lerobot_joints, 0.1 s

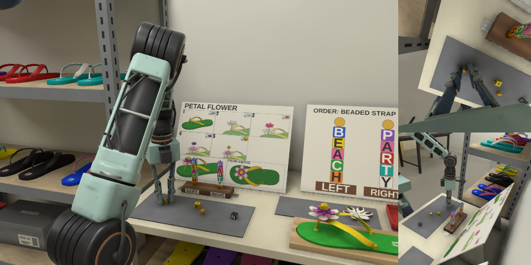R joints 7 31 37 101 -22 55 -9, 485 176 25, 0 0 -100, 74 -67 0, 21. Torso joints 271. Base. Camera -305 -390 502, 84 47 -27, 48 -88 -3
{"j1.pos": 7.0, "j2.pos": 30.5, "j3.pos": 36.9, "j4.pos": 101.5, "j5.pos": -22.0, "j6.pos": 55.1, "j7.pos": -9.2, "grip.pos": 15, "t1.pos": 271.0, "forward.pos": 0.0, "left.pos": 0.0, "turn_left.pos": 0.0}

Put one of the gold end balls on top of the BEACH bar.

{"j1.pos": 7.0, "j2.pos": 30.5, "j3.pos": 37.0, "j4.pos": 101.5, "j5.pos": -22.0, "j6.pos": 55.2, "j7.pos": -9.2, "grip.pos": 7, "t1.pos": 271.0, "forward.pos": 0.0, "left.pos": 0.0, "turn_left.pos": 0.0}
